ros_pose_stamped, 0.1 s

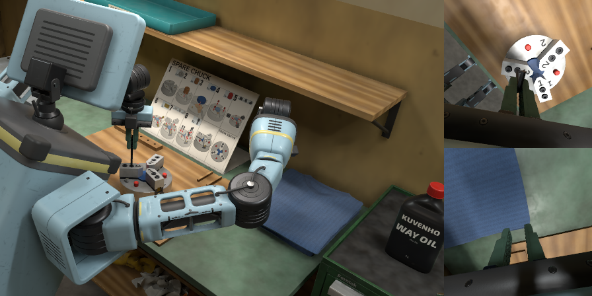R 600 -321 162, 0 -1 -100, -100 0 0, 22. L 403 22 183, 2 2 -100, 70 -72 0, 6. Base. Camera -377 -901 893, 69 52 -50, 65 -75 11
right_pose: {position: {x: 0.6004, y: -0.3214, z: 0.1616}, orientation: {x: 0.709, y: -0.705, z: 0.001, w: 0.003}}
right_gripper: {position: 0.0219}
left_pose: {position: {x: 0.4031, y: 0.0216, z: 0.1832}, orientation: {x: -0.927, y: -0.375, z: -0.014, w: 0.006}}
left_gripper: {position: 0.0056}
base: {forward: 0.0000, left: 0.0000, turn_left: 0.000}

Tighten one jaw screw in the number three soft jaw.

right_pose: {position: {x: 0.6004, y: -0.3215, z: 0.1617}, orientation: {x: 0.709, y: -0.705, z: 0.001, w: 0.003}}
left_pose: {position: {x: 0.4037, y: 0.0209, z: 0.1822}, orientation: {x: -0.985, y: -0.174, z: -0.015, w: 0.003}}
left_gripper: {position: 0.0000}
base: {forward: -0.0001, left: 0.0001, turn_left: 0.000}
